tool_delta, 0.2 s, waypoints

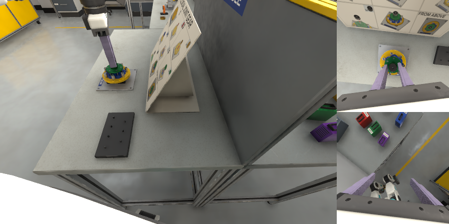R 391 157 63, 0 100 0, 57 0 -82, 128. L -221 296 520, 0 100 0, 28 0 -96, 36. Base. Head 15 49. Camera 386, 0 76 65, 100 0 0

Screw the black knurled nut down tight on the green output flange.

R500500500500499499500 L500500500500500485500 B499500500 E500499
